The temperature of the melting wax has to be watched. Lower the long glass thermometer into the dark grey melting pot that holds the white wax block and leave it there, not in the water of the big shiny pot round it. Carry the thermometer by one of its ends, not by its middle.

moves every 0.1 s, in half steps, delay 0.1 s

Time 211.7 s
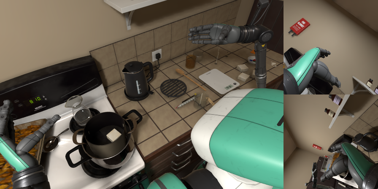C545 R546571393422484440438511578096t515488623i521606624m504606625r487607622l472604602e626657389 L420575319519482597589544490096t515512623i521394624m504394625r487393622l472396602e448679278

hold
E491500
E470500
E448500
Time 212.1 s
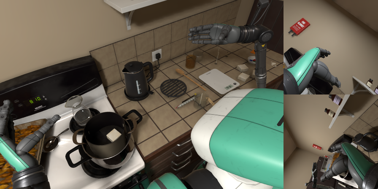C545 R546571393422484440438511578096t515488623i521606624m504606625r487607622l472604602e626657389 L420575319519482597589544490096t515512623i521394624m504394625r487393622l472396602e448679278

E440500
E454500
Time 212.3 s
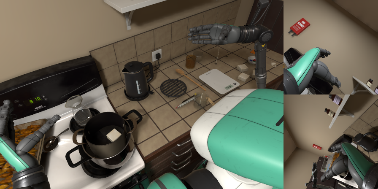C545 R546571393422484440438511578096t515488623i521606624m504606625r487607622l472604602e626657389 L420575319519482597589544490096t515512623i521394624m504394625r487393622l472396602e448679278

hold
hold
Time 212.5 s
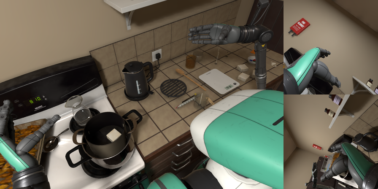C545 R546571393422484440438511578096t515488623i521606624m504606625r487607622l472604602e626657389 L420575319519482597589544490096t515512623i521394624m504394625r487393622l472396602e448679278

hold
hold
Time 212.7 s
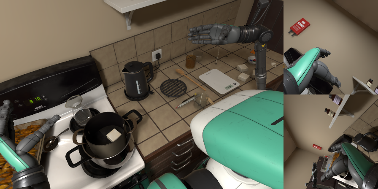C545 R546571393422484440438511578096t515488623i521606624m504606625r487607622l472604602e626657389 L420575319519482597590544490096t515512623i521394624m504394625r487393622l472396602e448679278

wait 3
Ri499500500m500495500r500499500
Ri497500500m500471496r500482501l500495503
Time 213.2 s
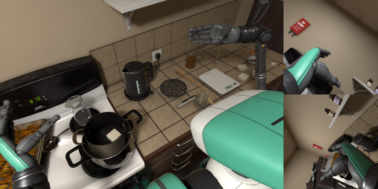C545 R546571393422484440438511578096t515488623i521606624m504606625r487607622l472604602e626657389 L420575319519482597590544490096t515512623i521394624m504394625r487393622l472396602e448679278

Ri495500500m501446477r501452490l503467506
Ri495500500m502446460r502437461l507440489
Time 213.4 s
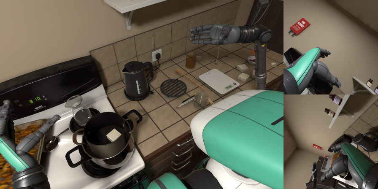C545 R546571393422484440438511578094t515488623i519606624m504589624r487596623l472602604e626657389 L420575319519482597589544490096t515512623i521394624m504394625r487393622l472396602e448679278

Rm502467455r502455449l507441460
Rm501489470r501481460l502468454
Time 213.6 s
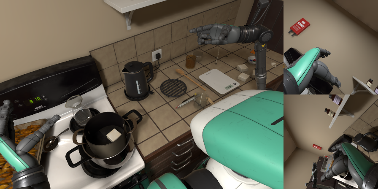C545 R546571393422484440438511578074t515488623i516605624m505549596r489548599l477557603e626657389 L420575319519482597590544490096t515512623i521394624m504394625r487393622l472396602e448679278

Rr501497479l501494468
Rr501499493l500501491
